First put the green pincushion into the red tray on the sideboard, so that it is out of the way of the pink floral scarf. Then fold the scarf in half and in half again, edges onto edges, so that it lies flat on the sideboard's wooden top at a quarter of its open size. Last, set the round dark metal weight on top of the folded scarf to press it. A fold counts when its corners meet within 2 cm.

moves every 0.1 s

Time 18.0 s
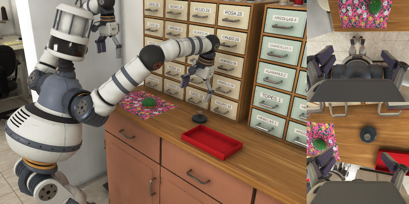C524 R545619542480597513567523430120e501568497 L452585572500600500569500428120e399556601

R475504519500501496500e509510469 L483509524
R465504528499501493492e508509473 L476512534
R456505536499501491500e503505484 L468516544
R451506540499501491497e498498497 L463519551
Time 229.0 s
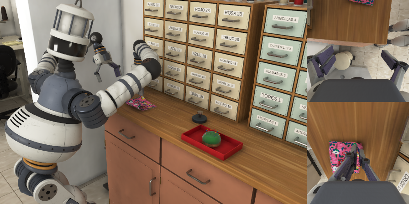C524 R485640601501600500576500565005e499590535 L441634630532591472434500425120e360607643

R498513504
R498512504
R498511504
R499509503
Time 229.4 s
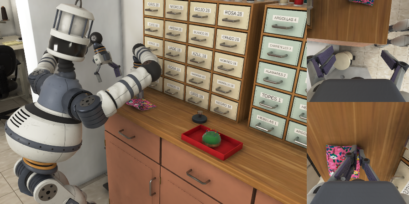C524 R484645602501600500576500565005e499592537 L441634630532591472434500425120e360607643

R499507502
hold
hold
hold
R500494500
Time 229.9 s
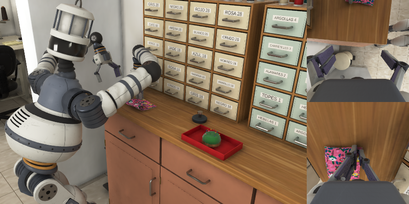C524 R484646603501600500576499565005e499593537 L441634630532591472434500425120e360607643

R500487500
R500479499
R500476496
R500479484500501501500e506491487
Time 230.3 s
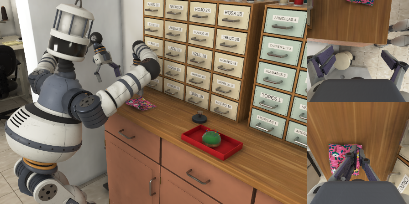C524 R484640602500600500576499565005e498590536 L441634630532591472434500425120e360607643

R501484470e516493474
R502490455e523494462
R502493447e524494454
R503499447e522498454
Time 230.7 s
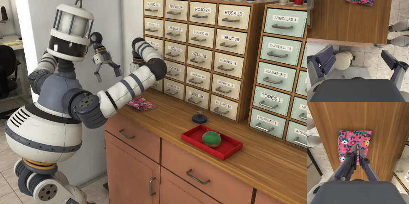C524 R484635588500600501577499564005e505587523 L441634630532591472434500425120e360607643

R506503452e518501458
R506504464e513503467
R505505475
R502504487
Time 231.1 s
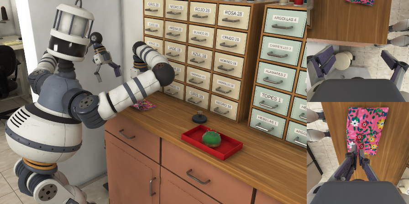C524 R487636573500600502577499564005e511587510 L441634630532591472434500425120e360607643

hold
hold
R500500500
hold
R499503499
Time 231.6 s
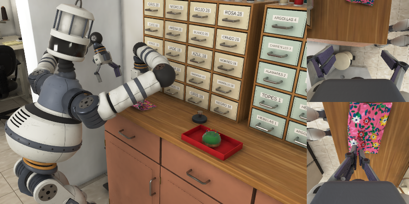C524 R487636571500600500577500564005e511588509 L441634630532591472434500425120e360607643

R498507497
R496511496499499499500
R496513495
R496512496
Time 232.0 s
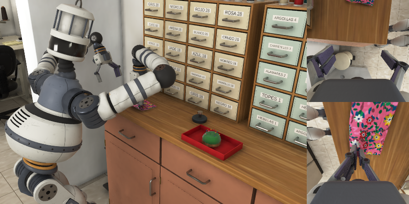C524 R486640570500600500576500565005e512589509 L441634630532591472434500425120e360607643

R497511495
R496509496
R496509496
R497508497
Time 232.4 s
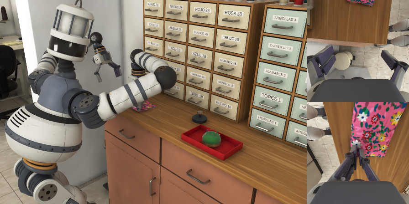C524 R484644569501600500576500565005e513590508 L441634630532591472434500425120e360607643

R498507497
R499505498
hold
R500501500
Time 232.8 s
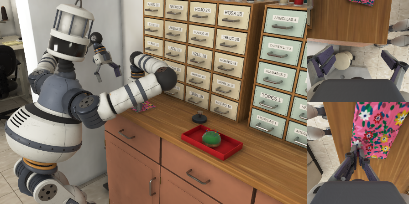C524 R484646568501600500576500565005e513590507 L441634630532591472434500425120e360607643

hold
hold
R500494500
R501486500e500499499
R503478499500502500500e498494498
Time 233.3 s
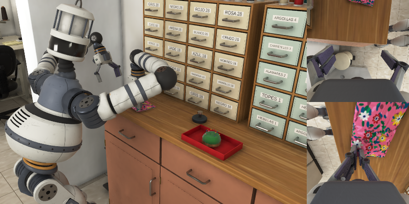C524 R484643568500600500576500565005e513590507 L441634630532591472434500425120e360607643

R508474497500505500500e498492493
R519469492501513500500
R531467487502520500505
R541469484502527500500
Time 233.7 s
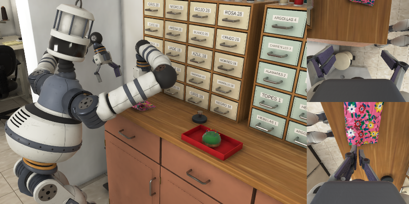C524 R492631564500600502587499549005e512586502 L441634630532591472434500425120e360607643

R546476482501530500516
R547486482501532500500e502501476
R546493482502533499527e503505478
R547499481502534499500e503507479
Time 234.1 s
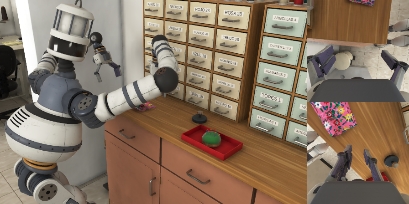C524 R510625558500600504600499509033e513586492 L441634630532591472434500425120e360607643

R547501481501534499511e502506482
R548501481501534499500e501506483
R548501481501534499511e501505487
R549503481502534499500e501506489
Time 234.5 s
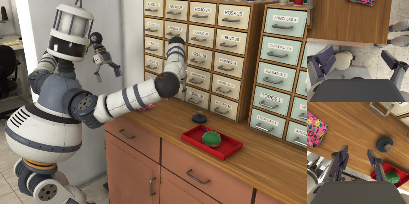C524 R528625551502600505593500464055e514589485 L441634630532591472434500425120e360607643

R549503481502534499500e501505492
R550507480501531498500
R549507481501527498500
R539508485501519499500
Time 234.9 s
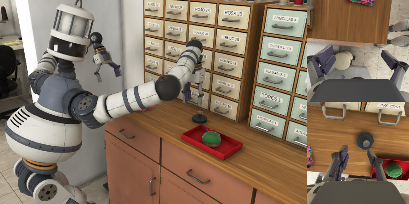C524 R547627544505600506573501432055e514590483 L441634630532591472434500425120e360607643

R526506490501513499500
R513504495
hold
hold
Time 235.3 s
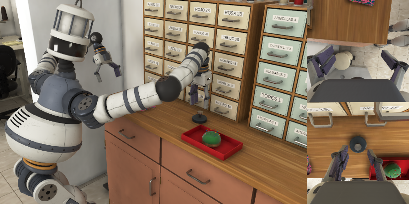C524 R552629542506600507567501426055e515591483 L441634630532591472434500425120e360607643

hold
hold
R501506500
R502512501499501500500
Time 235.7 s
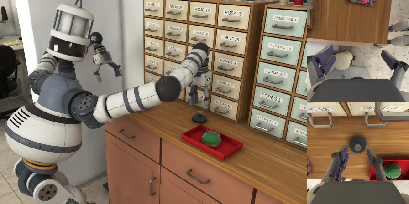C524 R552629542506600506567501426055e515591483 L441634630532591472434500425120e360607643

R502521501
R502525502
R502524501500500499500
R502518501
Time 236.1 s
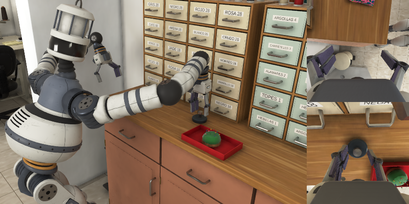C524 R553639542507600505567499426055e516594482 L441634630532591472434500425120e360607643

R501509501
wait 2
R500500500500500500460
R500500500500500500460
R500500500500500500460
hold
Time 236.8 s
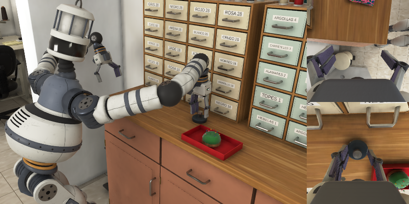C524 R553640543507600505567499425055e516595482 L441634630532591472434500425120e360607643

hold
R500500500500500500460
R500500500500500500476
hold
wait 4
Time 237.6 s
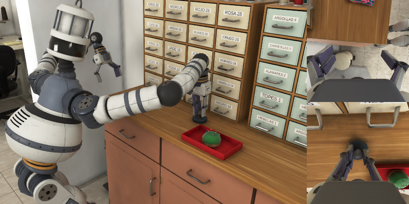C524 R553640543507600506567499425024e516595482 L441634630532591472434500425120e360607643

R497494502e501501502
R492485504
R483471509
R472461515
